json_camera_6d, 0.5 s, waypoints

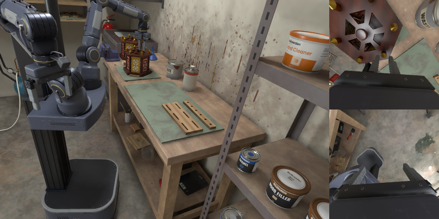R -361 -36 693, -9 85 51, -46 42 -78, 110. L -168 -452 1581, -10 86 51, 92 27 -28, 26. Base. Camera 1546, 10 -85 -51
{"right": {"position": [-0.361, -0.036, 0.693], "rotation": [0.882, 0.310, -0.356, -0.462, 0.417, -0.783], "gripper": 0.110}, "left": {"position": [-0.168, -0.452, 1.581], "rotation": [0.379, -0.438, 0.815, 0.920, 0.271, -0.282], "gripper": 0.026}, "base": [0.000, 0.000, 0.000]}

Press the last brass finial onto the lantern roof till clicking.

{"right": {"position": [-0.361, -0.036, 0.693], "rotation": [0.882, 0.310, -0.355, -0.462, 0.417, -0.782], "gripper": 0.110}, "left": {"position": [-0.168, -0.451, 1.582], "rotation": [0.378, -0.439, 0.815, 0.921, 0.271, -0.281], "gripper": 0.000}, "base": [0.000, 0.000, 0.001]}
